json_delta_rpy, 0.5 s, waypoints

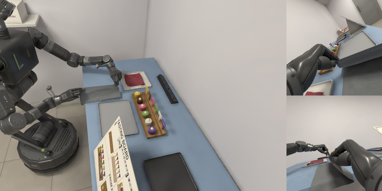R 418 11 900, 62 75 -20, 61 -31 73, 0, tips 16 45 124, 25 48 125, 6 48 126, -10 43 56, -22 42 51. L 654 121 902, 34 -46 -82, -48 66 -57, 0, tips 17 -49 123, 27 -53 126, 5 -39 121, -10 -43 56, -22 -42 51. Base. Camera 923 -958 1770, -4 75 -66, 99 12 7

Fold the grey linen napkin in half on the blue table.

{"right": {"position": {"x": -12.0, "y": 27.6, "z": -23.3}, "rotation": {"roll": -3.2, "pitch": -2.3, "yaw": 2.8}, "grip": 0.01, "thumb": {"thumb_x": 4.7, "thumb_y": 33.1, "thumb_z": -18.8}, "index": {"index_x": -7.4, "index_y": -17.2, "index_z": -8.5}, "middle": {"middle_x": -1.4, "middle_y": -17.1, "middle_z": -11.3}, "ring": {"ring_x": -0.1, "ring_y": 0.0, "ring_z": -0.4}, "little": {"little_x": 0.4, "little_y": 0.0, "little_z": 0.0}}, "left": {"position": {"x": -11.9, "y": 28.4, "z": -26.1}, "rotation": {"roll": -1.9, "pitch": -1.0, "yaw": 0.1}, "thumb": {"thumb_x": 2.9, "thumb_y": -31.3, "thumb_z": -18.1}, "index": {"index_x": -9.1, "index_y": 22.5, "index_z": -9.7}, "middle": {"middle_x": -1.7, "middle_y": 8.6, "middle_z": -5.8}, "ring": {"ring_x": -0.5, "ring_y": 0.4, "ring_z": 0.0}, "little": {"little_x": 0.3, "little_y": 0.0, "little_z": 0.0}}, "base": {"forward": 0.2, "left": -0.1, "turn_left": 0.0}}
